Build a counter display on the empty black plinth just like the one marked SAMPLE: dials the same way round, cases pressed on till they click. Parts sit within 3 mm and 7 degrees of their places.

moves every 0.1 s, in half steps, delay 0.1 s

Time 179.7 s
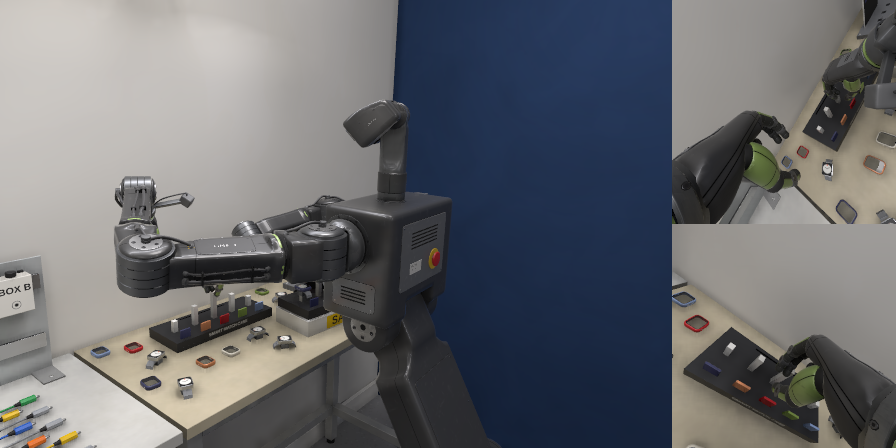C512 R420621590489599510423486563016t515531625i524562625m506562625r490540566l478539559e501571622 L389596543501600500527500404053t515487624i524419626m506419625r490460566l479461560e423562451

R565460581505500506500 L502610499500544500500
R566462583505498506500 L503610501500542500500
R566460583505498506500 L503608501500540500500e495536521
R566460583505500504500 L504606500500538500500e495536525
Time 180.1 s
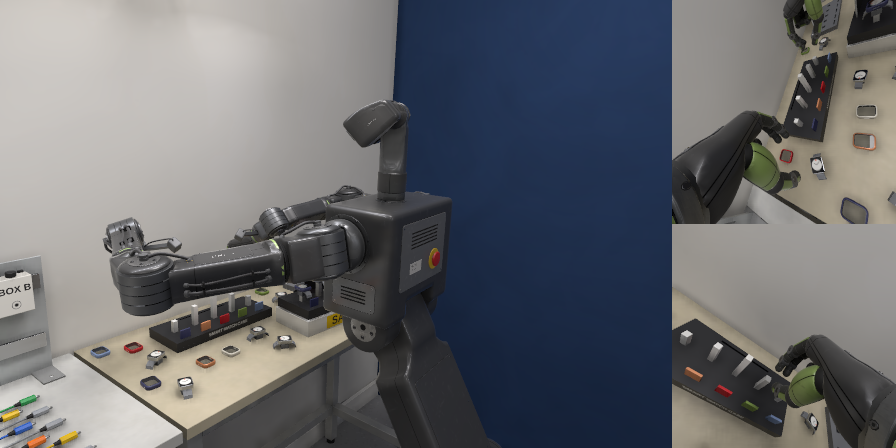C512 R435612610484598514424478561016t515531625i524562625m506562625r490540566l478539559e518565637 L389623543501600500492500400053t515487624i523419626m506419625r490460566l479461560e422571453

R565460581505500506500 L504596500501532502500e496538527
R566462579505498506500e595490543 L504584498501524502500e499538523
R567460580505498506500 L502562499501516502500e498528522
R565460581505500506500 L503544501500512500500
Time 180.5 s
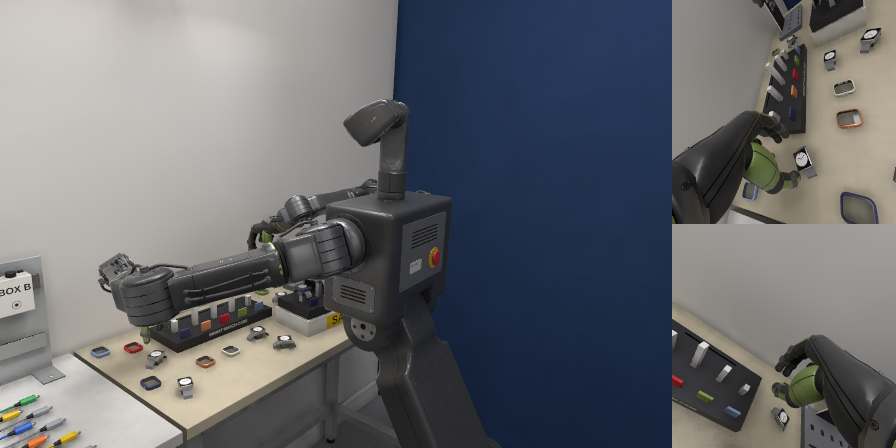C512 R446605625480596517424473560016t515531625i524562625m506562625r490540566l478539559e539562647 L389639543501600500477500403053t515487624i523419626m506419625r490460566l479461560e421578458

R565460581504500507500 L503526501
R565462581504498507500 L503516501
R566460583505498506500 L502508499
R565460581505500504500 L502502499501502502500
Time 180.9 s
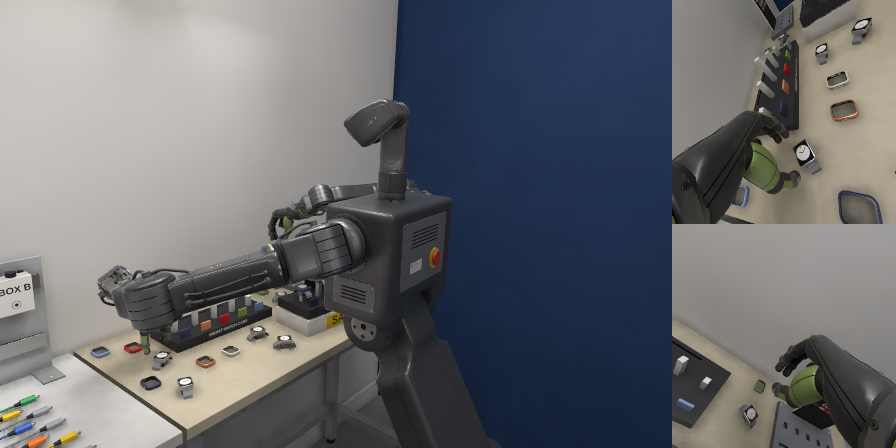C512 R460597643475595520425468558016t515531625i524562625m506562625r490540566l478539559e562560650 L389644543501600500475500403053t515487624i523419626m506419625r490460566l479461560e421580460

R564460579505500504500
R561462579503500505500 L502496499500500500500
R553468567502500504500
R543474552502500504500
